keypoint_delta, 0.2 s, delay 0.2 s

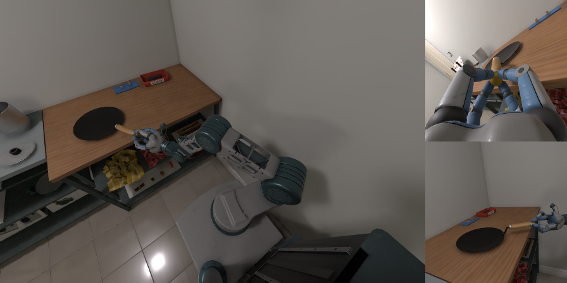R -386 611 484, -91 0 41, 3 100 9, 19, tips 0 -18 156, 19 0 157, 0 19 157, -19 0 156. Base. Camera 663, 0 81 59, 100 0 0

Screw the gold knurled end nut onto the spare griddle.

R500499500500515502499485498t500511495i478501487m500479488r520501489 B500500500
